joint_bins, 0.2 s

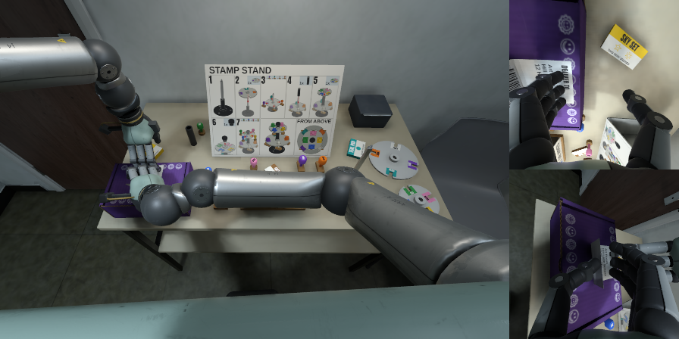R joints 51 -2 -85 98 -25 -64 115, 450 289 120, 55 55 -63, 76 -2 65, 13, tips 0 1 141, 23 31 147, 0 32 143, -23 31 147. L joints 105 38 -125 89 -64 11 -42, 580 285 104, 2 0 -100, 100 -3 2, 90, tips 0 55 145, 23 -53 147, 0 -53 147, -23 -53 147. Torso joints 755. Base. Head -3 56. Camera 125 -2 669, 56 -3 -83, -5 -100 0

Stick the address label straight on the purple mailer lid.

103 119 170 118 80 131 134 26 128 128 128 128 128 128 128 128 128 128 128 128 128 128 128 128 128 128 128 179 128 128 128 128 128 128 128 128 128 128 128 128 128 128 128 128 128 128
